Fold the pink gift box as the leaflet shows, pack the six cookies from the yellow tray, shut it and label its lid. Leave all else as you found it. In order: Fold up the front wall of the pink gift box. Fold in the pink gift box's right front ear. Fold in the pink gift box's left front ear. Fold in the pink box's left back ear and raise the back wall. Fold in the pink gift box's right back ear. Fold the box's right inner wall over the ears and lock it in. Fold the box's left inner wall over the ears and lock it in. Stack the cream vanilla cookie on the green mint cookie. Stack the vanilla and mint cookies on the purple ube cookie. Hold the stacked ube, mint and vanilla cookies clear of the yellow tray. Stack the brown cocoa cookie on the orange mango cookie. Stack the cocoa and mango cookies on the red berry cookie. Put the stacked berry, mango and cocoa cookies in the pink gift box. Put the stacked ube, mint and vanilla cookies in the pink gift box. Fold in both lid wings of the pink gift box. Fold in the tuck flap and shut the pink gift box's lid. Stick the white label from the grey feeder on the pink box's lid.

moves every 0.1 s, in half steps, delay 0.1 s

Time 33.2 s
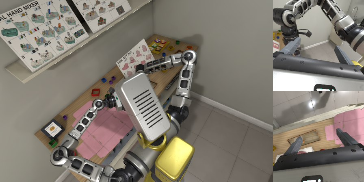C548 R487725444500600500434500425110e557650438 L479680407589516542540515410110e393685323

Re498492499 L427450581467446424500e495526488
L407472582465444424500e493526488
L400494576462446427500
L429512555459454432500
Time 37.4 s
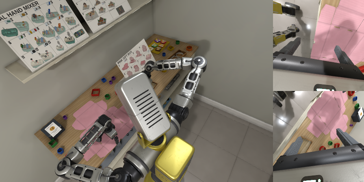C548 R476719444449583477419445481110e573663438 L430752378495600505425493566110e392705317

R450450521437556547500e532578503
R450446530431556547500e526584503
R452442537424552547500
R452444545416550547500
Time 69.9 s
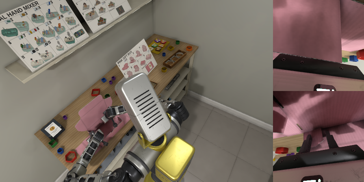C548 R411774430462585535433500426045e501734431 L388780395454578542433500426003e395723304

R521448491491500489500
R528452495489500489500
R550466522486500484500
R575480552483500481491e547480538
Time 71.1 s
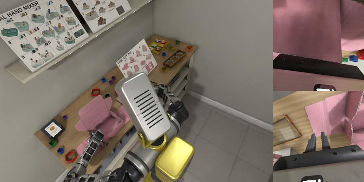C548 R451764455494600508433502426018e525724446 L388780395454578542433500426003e395723304

R535560532493500490500
R516562517496500493500
R505542505
hold
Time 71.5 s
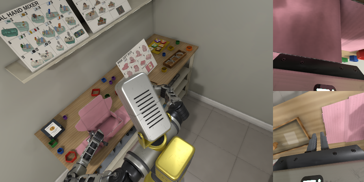C548 R460776462503600502433504426013e529726445 L388780395454578542433500426003e395723304

hold
R498502501
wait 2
R496516499
R493530496498502499500
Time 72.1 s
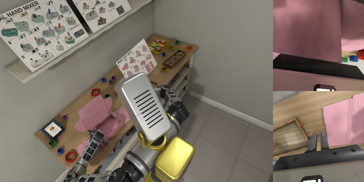C548 R460778463503600503433504426013e529726445 L388780395454578542433500426003e395723304

R493528494
R493514494500500500500
R491506493
R490504491500500500503
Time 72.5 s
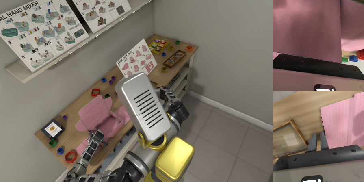C548 R459782462503600502433504426012e528728444 L388780395454578542433500426003e395723304

R488504490498498499503
R491502493
R491494493498500501500
R491484493495500505500
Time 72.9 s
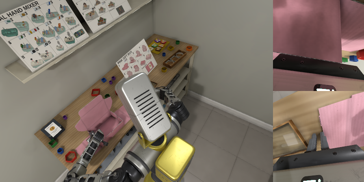C548 R459782461504600503433504426013e527728444 L388780395454578542433500426003e395723304

R488470492491500510500
R486464490486498513504
R485464487483498516500
R482468484483500518509
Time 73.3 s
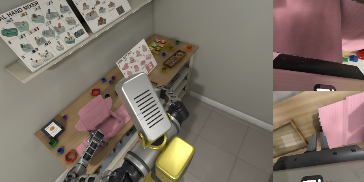C548 R458777460499600498433498426016e528727445 L388780395454578542433500426003e395723304

R482476484481500517500
R478484483481500517511e510498503
R475494478480500519500
R469502471478500521514
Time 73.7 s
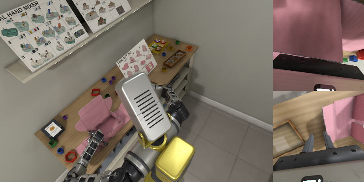C548 R456771458487598485434480427032e531726445 L388780395454578541433500426003e395723304

R467494468476500520500
R466482466476500520513
R466482466477500523500
R467488468477502523507
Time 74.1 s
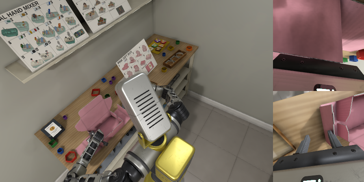C548 R450769451473591469439459432058e531729444 L388780395454578541433500426003e395723304

R465492468475500522500
R463496463476500520507
R450500449480500519500
R439502437483500516500
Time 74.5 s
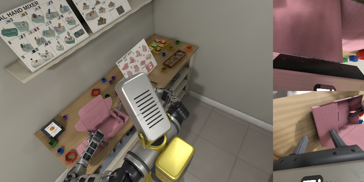C548 R443767443459579454447439442072e531733441 L388780395454578541433500426003e395723304

R431504433492500506500
R436508440505502495488
R456508465520504489500
R480510488528508487500
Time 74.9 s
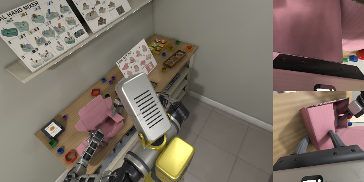C548 R430767430455574450450433445060e523737437 L388780395454578541433500426003e395723304

R490510499532510488500
R491512502534510489500
R491512502534508489500
R493514504536508491496
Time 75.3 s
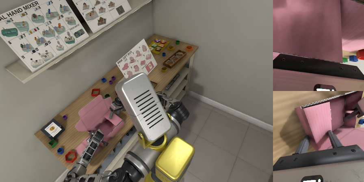C548 R427768428459587471441451436060e519735438 L388780395454578541433500426003e395723304

R495514505535506493500
R495512505535506495495
R495514505536506498500
R494514507535506500496
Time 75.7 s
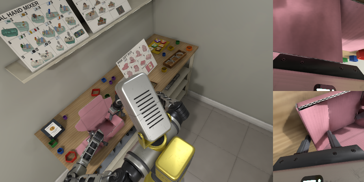C548 R426770429463593497436472429054e516734438 L388780395454578541433500426003e395723304

R497516510535504501500
R498518508534502503494
R504522509536502506500e505506497
R506526510534502505490
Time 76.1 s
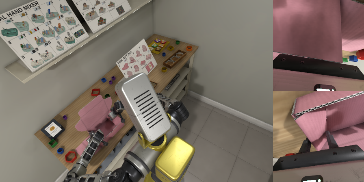C548 R426773430462590523433491426045e515735437 L388780395454578541433500426003e395723304

R506526510529500500490
R504524507524500496490
R506514510514500496479
R507514506503500497490
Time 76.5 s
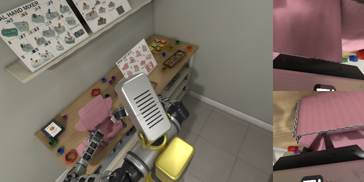C548 R427776432460581543433506426029e516737436 L388780395454578541433500426003e395723304

R504512501490500507490
R503510503482502514490
R505506505496502501491
R505506505512500487492
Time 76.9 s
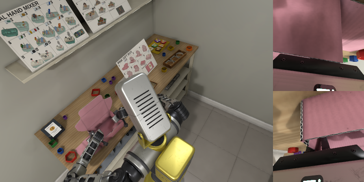C548 R428777433455581538433498426016e520737437 L388780395454578541433500426003e395723304

R501504504512500487494
R501504502507500491494
R499506502504502495495
R499506502
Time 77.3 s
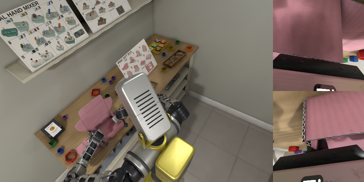C548 R429777433459581542434505425010e518737436 L388780395454578542433500426003e395723304

hold
hold
hold
hold
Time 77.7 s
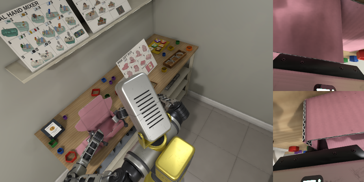C548 R429777433459581542433504426010e519737436 L388780395454578542433500426003e395723304

hold
R499506502504502495506
R499516502503500497500
R500526500501500498500
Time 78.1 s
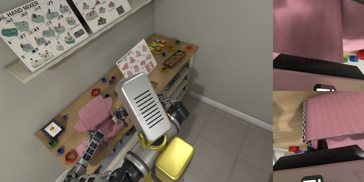C548 R429777433459581542433505426010e518737436 L388780395454578542433500426003e395723304

R502528499501502498506
R502532499
R502532499
R502532499502500494500
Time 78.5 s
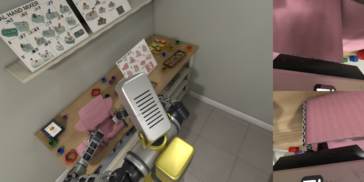C548 R429778434458581542433504426011e519738436 L388780395454578541433500426003e395723304

R502530501504500493500
R502528501508500492500
R502528501508500492500
R502528501508502492514
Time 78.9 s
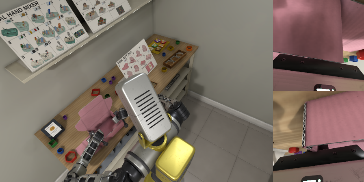C548 R429779434460581542434506425012e518738436 L388780395454578541433500426003e395723304

R502528499508502492503
R502528499
R501526498505502497496
R501526498502504499500
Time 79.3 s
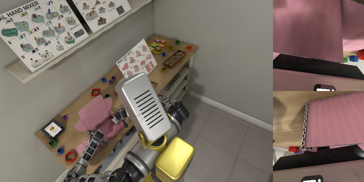C548 R429779434463582544434510425015e517738435 L388780395454578541433500426003e395723304

R499522498496504507496
R497520495489502516496e529506502
R499520498492502514496e524504503
R502520501500502506496
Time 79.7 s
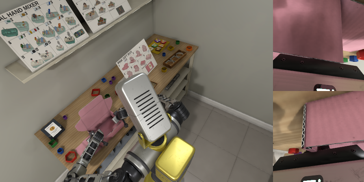C548 R429780433459582539434503425017e519738436 L388780395454578541433500426003e395723304

R503520503503502503500
R504522501503500503497
hold
R504522501504500501497
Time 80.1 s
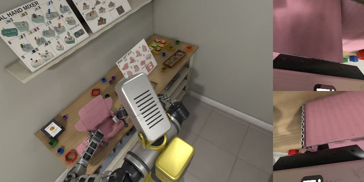C548 R429779433458582538433500426013e520737436 L388780395454578542433500426003e395723304

R502522501504500501497
hold
R502522499501498502500
hold
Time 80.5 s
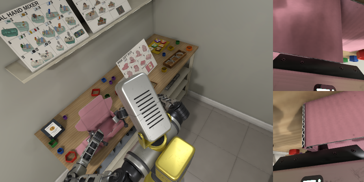C548 R429779433459582539432501426010e519737436 L388780395454578542433500426003e395723304

R502522499501498502497
R502522499503498503506
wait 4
L498510501
L496498505497500497514
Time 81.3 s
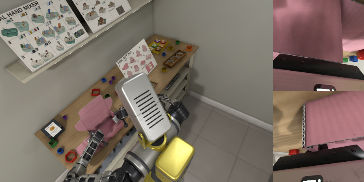C548 R429779433458582539432500426010e520737436 L388780395454578542433500426003e395723304

L507478506491500489500e492478514
L520464510488500484520e491470525
R502522501 L530470521491500489500
L528488535495500496510
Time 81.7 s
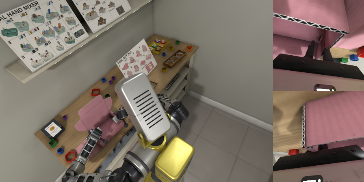C548 R429779433458582539433500426010e520737436 L390776396459583537433500426024e394720306

L521498545
L511500549500500500510
L500500546
L491502539
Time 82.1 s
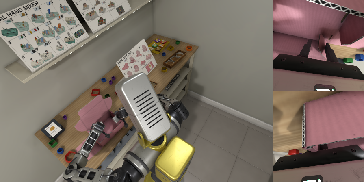C548 R429779433458582538433500426010e520737436 L394774404460585535433500426044e396720316

L489502526
L490498514
L497480497497500495500
L506460485492500492496
